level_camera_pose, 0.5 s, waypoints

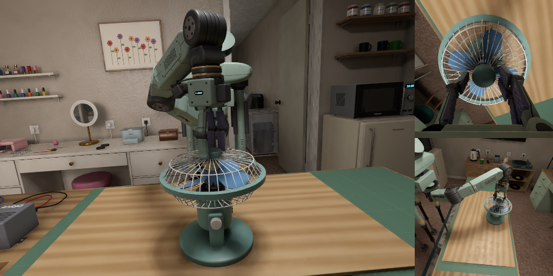R 0 124 485, -1 100 -1, 42 1 91, 61. Base. Camera 366, -1 21 98, 100 6 0
R500531371499600499542501591061 B500500500

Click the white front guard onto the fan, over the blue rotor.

R500523373499599484537515591061
